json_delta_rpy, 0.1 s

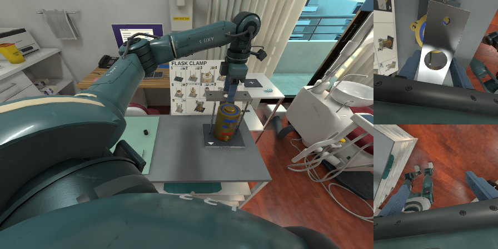R 374 -303 476, 0 0 -100, 0 -100 0, 110. L 524 235 254, -1 0 -100, -75 -66 1, 56. Base. Head 42 45. Camera 91 55 532, 52 47 -71, 67 -74 0

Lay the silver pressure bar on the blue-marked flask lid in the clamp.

{"left": {"position": {"x": 5.6, "y": -4.6, "z": -1.0}, "grip": 0.44}}
